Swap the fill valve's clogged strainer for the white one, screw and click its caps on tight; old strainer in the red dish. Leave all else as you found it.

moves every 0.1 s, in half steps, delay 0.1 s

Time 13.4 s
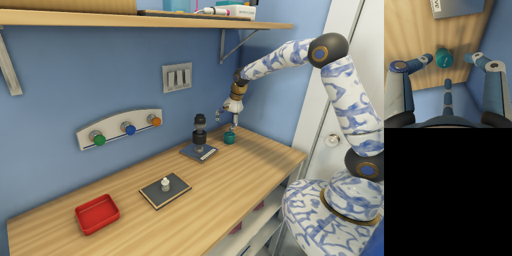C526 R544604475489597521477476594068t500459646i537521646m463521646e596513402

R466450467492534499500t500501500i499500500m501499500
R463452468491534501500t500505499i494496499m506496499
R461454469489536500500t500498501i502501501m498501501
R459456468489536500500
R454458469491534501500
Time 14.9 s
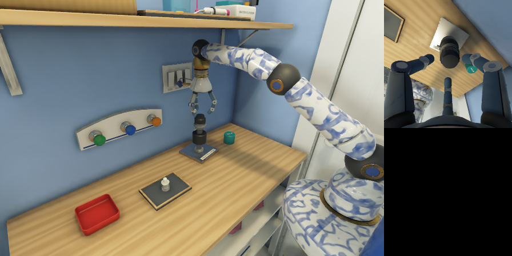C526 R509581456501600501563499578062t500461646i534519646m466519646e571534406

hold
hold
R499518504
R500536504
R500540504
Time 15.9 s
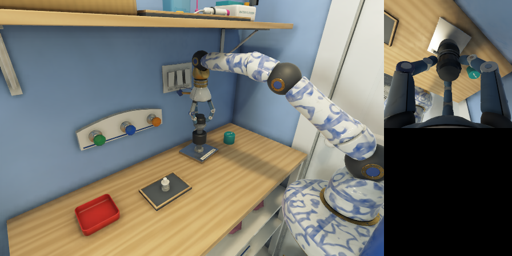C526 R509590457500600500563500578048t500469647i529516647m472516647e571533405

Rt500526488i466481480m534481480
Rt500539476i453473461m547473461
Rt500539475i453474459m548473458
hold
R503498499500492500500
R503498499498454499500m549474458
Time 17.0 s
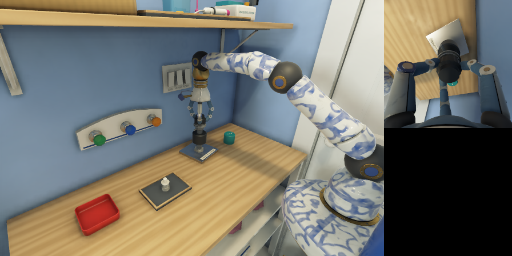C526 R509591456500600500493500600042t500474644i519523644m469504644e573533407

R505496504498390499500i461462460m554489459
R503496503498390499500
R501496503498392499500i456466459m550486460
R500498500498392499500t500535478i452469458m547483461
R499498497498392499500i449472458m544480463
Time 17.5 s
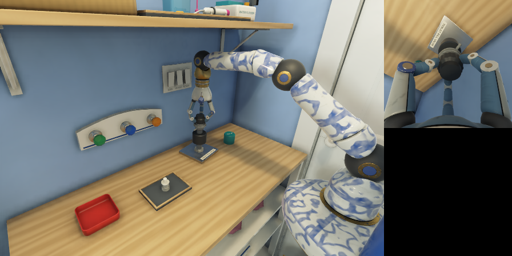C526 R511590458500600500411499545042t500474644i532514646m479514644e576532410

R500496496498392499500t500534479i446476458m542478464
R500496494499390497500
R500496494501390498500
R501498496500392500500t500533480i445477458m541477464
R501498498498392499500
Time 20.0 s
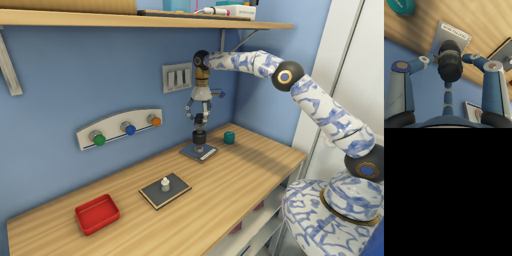C526 R510590458500600500424500435063t500461647i535520646m466520647e577533413

R501498496500608500500
R501498498500608500500
R499500497500608500500
R499500497502608501500
R499500497502608501500
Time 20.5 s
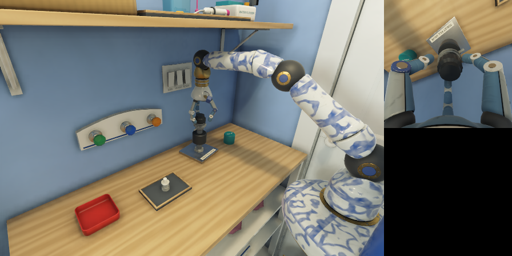C526 R510590457500600500405500531063t500461647i535520646m466520647e575532410

R499500497500608500500
R497500497500608500500
R496498499503608499500
R498498499503608499500
R498500499502608501500t500503500i498499500m503499500
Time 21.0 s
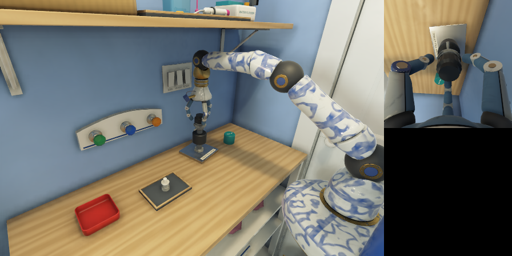C526 R510590457500600500478500598063t500461647i535520646m465520647e573533407

R498500499502608501500t500508500i493496500m508496500
R497500501502600501500t500512500i490494500m511494500
R497500501500560500500t500505500i496498500m504498500
R500498500500522500500t500511496i485492495m515491494
Rt500524488i469483482m531480481
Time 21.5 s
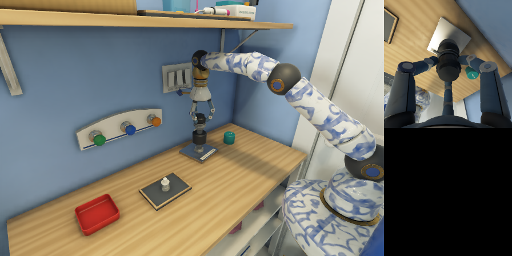C526 R509590457500600500561500579047t500470647i528516647m473517647e571534405

Rt500536479i457476467m543473466
Rt500538476i454475461m546472460
Rt500538475i454474460m547472458
Rt500538475i454474460
R501492498
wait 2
R503492499499454502500
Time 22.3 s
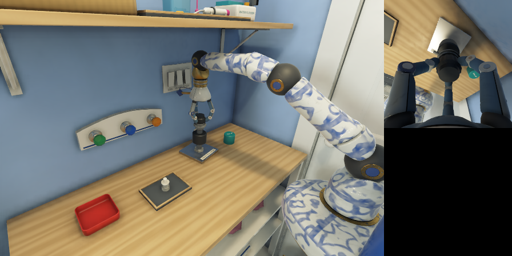C526 R509590457500600500563499578042t500473645i526515645m475516646e571534405

R503492499497408501500
R504492500498392499500
R504492500500392500500
R504492500497392501500
R504492501498392499500
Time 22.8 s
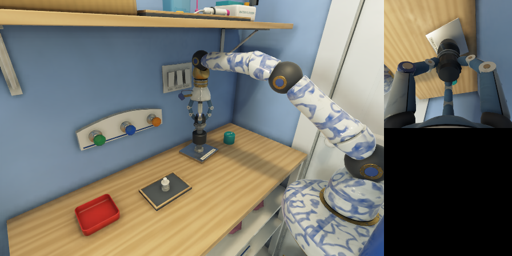C526 R509590457500600501493499600042t500473645i526515645m475516646e573532406

R506492502498392499500
R506492502498392499500
R506492502498392499500
R505492504498392499500
R505492504498392499500
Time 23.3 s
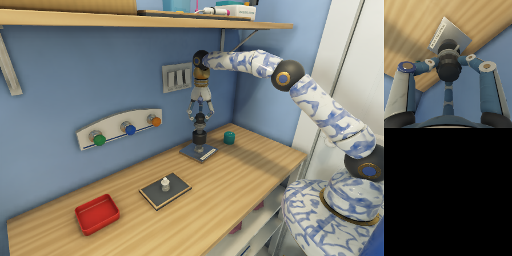C526 R510590457500600500411500545042t500473645i526514645m475517646e575532409

R505494504498392499500t500538476i452475459m545470458
R503494503498392499500
R502494505498392499500
R502494505498392499500
R502494505500392500500
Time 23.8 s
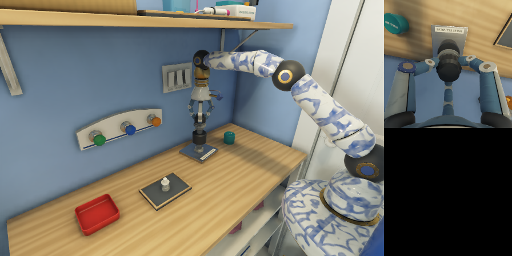C526 R510590457500600500416500446042t500473645i526515645m475516646e577533413

R502494505500392500500
R502494505501392498500
R500494504501392498500
R500494504500394500500t500529484i461477473m539476472
R500494504500392500500t500511496i485491494m516490494
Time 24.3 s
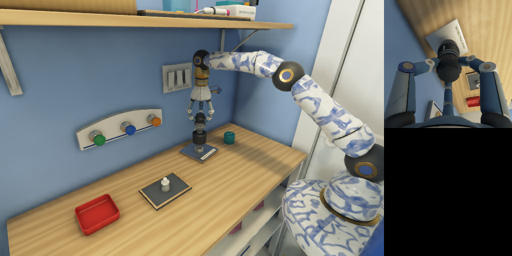C526 R509590457500600500503500400042t500473645i525516645m474516646e579534416

R499494502500400500500t500499500i500500501m501500500
R501494503500438500500t500499500i501500500m500501500
R501496503501478498500t500498500i501500500m500500499
Rt500498500i502500499m501500499
R500502500500508500500t500494500i505502499m498501499
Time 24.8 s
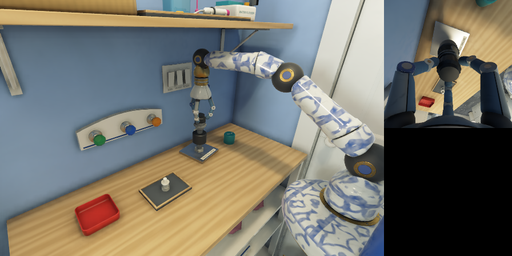C526 R509589458500600500566500425048t500472645i527517646m470518647e579535418

R502500501500546500500t500492501i508503500m496502500
R502500501500586500500t500492502i506502501m495502500
R503500499500604500500t500495501i503501501m497501500
R503500499500608500500m499500500
R503498499503608499500t500499500
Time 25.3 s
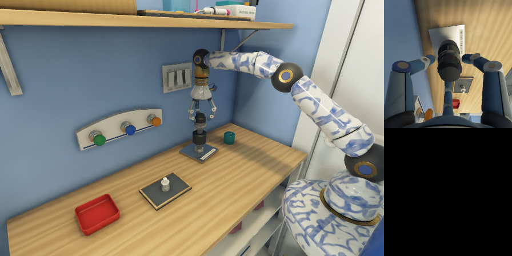C526 R510589458500600500517500402062t500462646i534520646m466520646e579535417

R503498499503608499500t500499500e492490482
R503500497500608500500
R501500496500608500500
R501498498500608500500
R501498498502608501500
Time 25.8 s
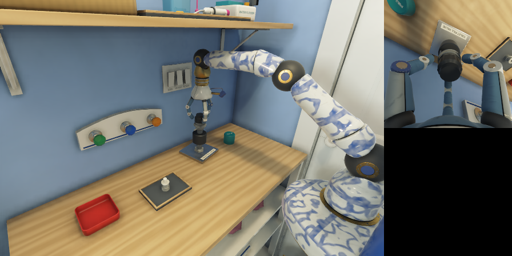C526 R510589458500600500424500435063t500461646i534520647m466520646e577533413

R501500496503608499500
R501500496501608498500
R499500497500608500500
R499500497502608501500
R499498497502606501500
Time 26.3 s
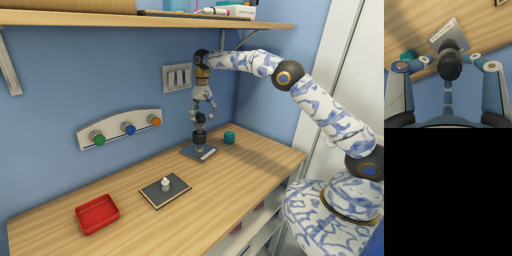C526 R510589457500600500405500532063t500461646i534520647m466520646e575532410

R499498497500608500500
R498500499500608500500
R498500499502608501500
R496498499502608501500
R498498499502608501500t500502500i498499500m502498500
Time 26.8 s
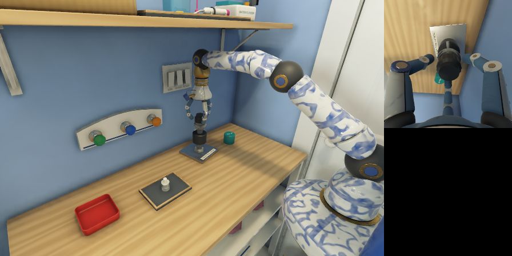C526 R510589457500600500478500598063t500461646i534520647m466520646e573532407

R497500501502608501500t500508500i493496500m507496500
R498500499502600501500t500511500i490494500m510494500
R498500499500562500500t500505500i496498500m504498500
Rt500510497i486492495m514492495
Rt500524489i467482481m532481481
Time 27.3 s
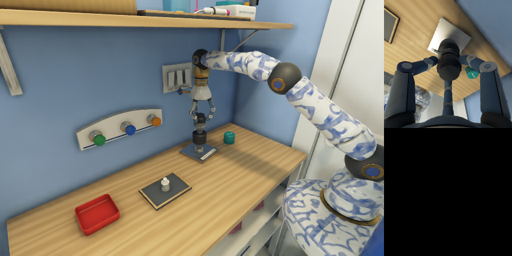C526 R509589457500600500562500579048t500470646i529516647m472517647e571533405

R500500500500500500500t500537477i454474462m546473462
R500498500t500538475i452474458m548472458
R500496500500492500500t500537476m548474459
R502496501500454500500t500536477
R503496499500414500500
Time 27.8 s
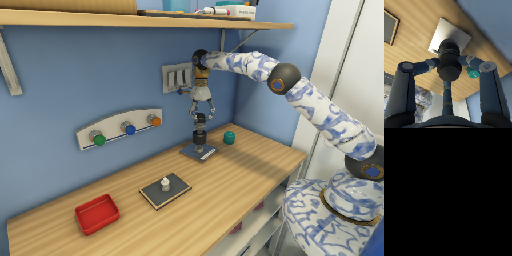C526 R509589457500600500561500579042t500474644i526515645m473514645e571534405

R504494500498396499500m549476460
R504494501498392499500
R504494501497392501500
R504494501497390501500m549477459
R503494503498390499500
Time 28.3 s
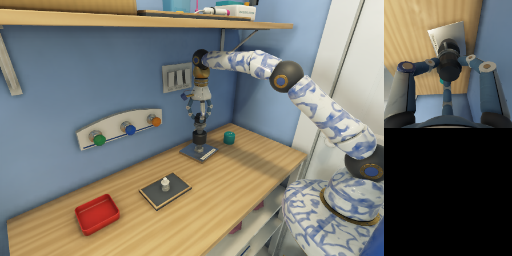C526 R510589456500600500473500596042t500474644i526515645m472513645e573532407

R503494503498392499500
R503494503498392499500
R503494503498392499500
R502494505498392499500m549477460
R500494504498392499500
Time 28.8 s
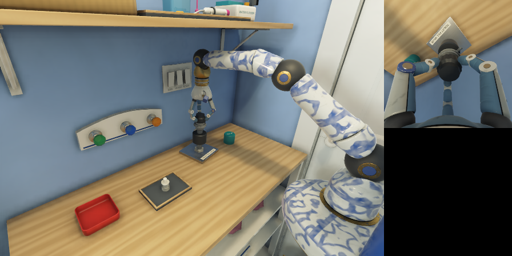C526 R510589457500600500403500525042t500474644i527514645m473514645e576532410

R500494504498392499500
R501494503498392499500
R501494503500392500500
R501494503500392500500
R501494503498392499500
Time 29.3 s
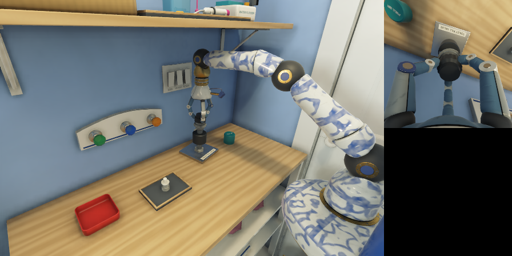C526 R510589458500600500429500430042t500474644i528513645m474516645e578533413

R501494503498392499500
R501494503500392500500
R502494501500392500500t500535479i450475458
R502496501500392500500
R500500500500400500500
